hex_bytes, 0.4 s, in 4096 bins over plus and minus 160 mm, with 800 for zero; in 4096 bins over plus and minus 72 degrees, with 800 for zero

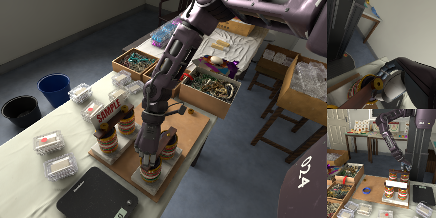R 3 517 283, -1 100 -1, -18 -1 -98, 33, tips 12 16 104, 20 62 105, 6 62 105, -8 34 54, -19 34 48. Base. Camera 693, 6 73 68, 100 -8 0

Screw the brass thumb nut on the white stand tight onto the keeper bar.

8077F680C7FE7FD2B194F8008008008008008008008008008008008007FF801810800800800
